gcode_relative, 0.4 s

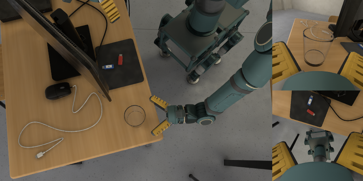R 619 -59 1088, 0 0 -100, 0 -100 0, 87. L 703 265 852, 77 -63 -6, -64 -77 0, 87. Camera 815 366 1643, -17 -25 -95, -75 66 -4

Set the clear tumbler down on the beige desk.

T1 G91 G1 X0.0 Y0.2 Z0.0
T2 G91 G1 X-30.0 Y24.9 Z36.6 A4.7 B5.6 C-0.1 S87.2
